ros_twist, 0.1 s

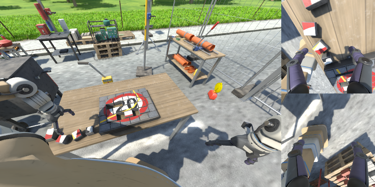R 307 -296 1007, 0 0 -100, -14 -99 0, 126, tips 0 -74 146, 0 74 147. L 183 552 924, 0 -1 -100, 94 33 0, 113, tips 0 65 146, 0 -64 146. Base. Camera 90 29 1485, 64 24 -73, 35 -94 0

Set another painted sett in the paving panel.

right_twist: {linear: {x: 0.000, y: 0.000, z: 0.000}, angular: {x: 0.00, y: 0.00, z: 0.00}}
right_gripper: {position: 0.126}
right_thumb: {thumb_x: 0.000, thumb_y: 0.000, thumb_z: 0.000}
right_index: {index_x: 0.000, index_y: 0.000, index_z: 0.000}
left_twist: {linear: {x: -0.139, y: 0.232, z: -0.011}, angular: {x: 0.00, y: 0.01, z: 0.54}}
left_gripper: {position: 0.113}
left_thumb: {thumb_x: 0.000, thumb_y: 0.000, thumb_z: 0.000}
left_index: {index_x: 0.000, index_y: 0.000, index_z: 0.000}
cmd_vel: {linear: {x: 0.000, y: 0.000}, angular: {z: 0.00}}
